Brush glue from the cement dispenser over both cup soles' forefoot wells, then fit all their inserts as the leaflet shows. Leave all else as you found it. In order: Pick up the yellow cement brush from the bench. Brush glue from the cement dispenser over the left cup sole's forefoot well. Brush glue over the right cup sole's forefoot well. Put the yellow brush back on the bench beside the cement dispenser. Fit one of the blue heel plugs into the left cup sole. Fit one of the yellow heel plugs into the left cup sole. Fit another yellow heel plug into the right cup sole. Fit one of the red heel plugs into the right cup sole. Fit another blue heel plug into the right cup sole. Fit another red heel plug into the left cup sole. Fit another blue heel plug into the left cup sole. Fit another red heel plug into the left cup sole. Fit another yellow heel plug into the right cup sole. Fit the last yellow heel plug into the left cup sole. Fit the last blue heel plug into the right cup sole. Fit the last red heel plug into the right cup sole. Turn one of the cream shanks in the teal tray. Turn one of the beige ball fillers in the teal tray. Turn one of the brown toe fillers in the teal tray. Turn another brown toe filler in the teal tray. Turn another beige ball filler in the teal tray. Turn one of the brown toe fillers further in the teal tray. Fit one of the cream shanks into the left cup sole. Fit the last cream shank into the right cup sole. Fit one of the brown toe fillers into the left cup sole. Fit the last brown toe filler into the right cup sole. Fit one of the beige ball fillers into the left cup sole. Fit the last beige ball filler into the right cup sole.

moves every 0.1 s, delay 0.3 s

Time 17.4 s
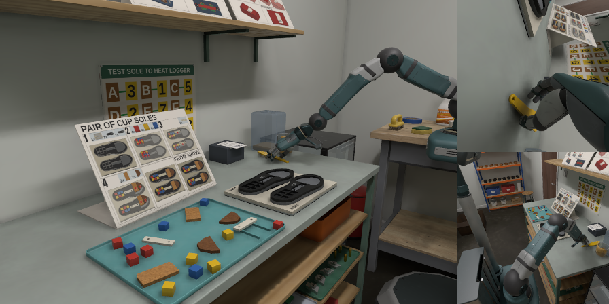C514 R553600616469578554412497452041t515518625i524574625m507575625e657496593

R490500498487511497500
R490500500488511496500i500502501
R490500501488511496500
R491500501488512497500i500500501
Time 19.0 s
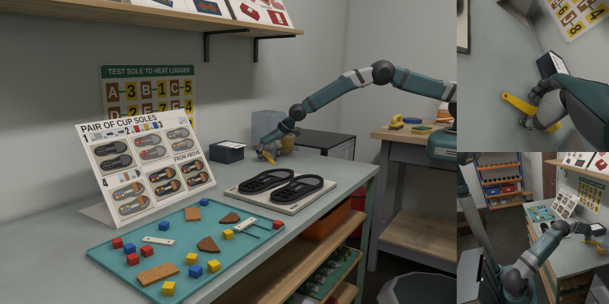C514 R545601614500599514400499501042t515518625i524576625m507575625e651508595

hold
hold
hold
hold
hold
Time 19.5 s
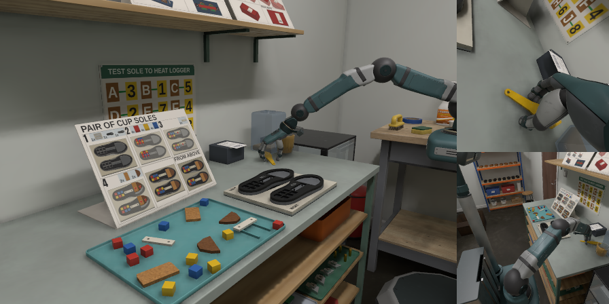C514 R547601614500599514400500501042t515518624i524575625m507575625e652506595

R499500499501498500500
R499500498503496500500
R498501497503495500500
R498501497503496499500
R499501498502497499500
Ri501501501
R500501499500500500500
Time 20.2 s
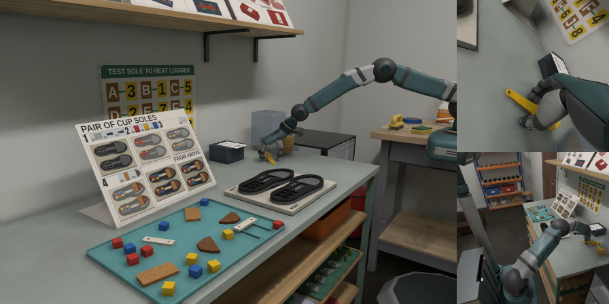C514 R547601614499598517400499497041t515518624i524575625m507575625e652506595

Rt500506500i501496500m500494500
Rt500512500i500488500m500488500
Rt500512500i500487500m500488500
Rt500512500i500487500m500488500
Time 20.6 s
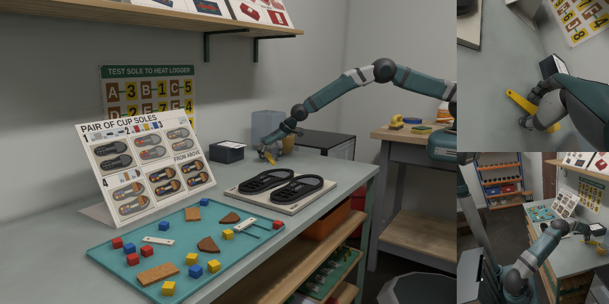C514 R547601613499598519400500494041t515518624i524574626m507575625e652506594

Rt500503499i500498499m500499499
Rt501511496i499498498m499496497
Rt502521492i498494497m499491495
Rt502523491i498491497m499489495
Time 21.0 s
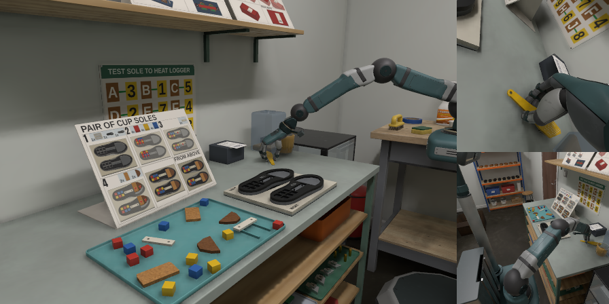C514 R546601613499598519400500494018t515529625i524562626m507563626e652506594

Rt502522492i499489497m500487495
hold
R500499501t501521492
R501490501m499488495
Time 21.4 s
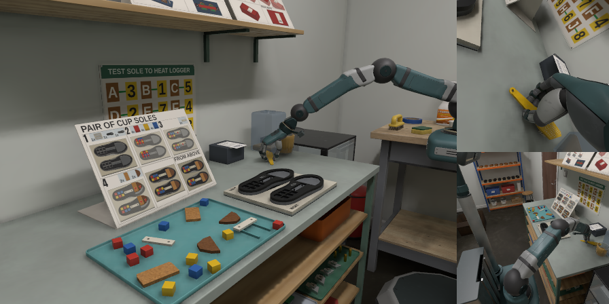C514 R547601613499598519400500494015t516533623i523563625m506564625e652506594

R500479501t501519493i498491497m499489496
R500473500t500514495i499493498m499491497
R500474500
R500484500
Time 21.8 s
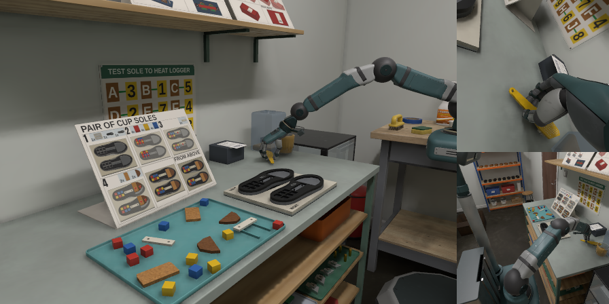C514 R547598613499598519400500494015t516532624i524562625m507563625e652506594

Rt500515495
hold
R500500500
hold
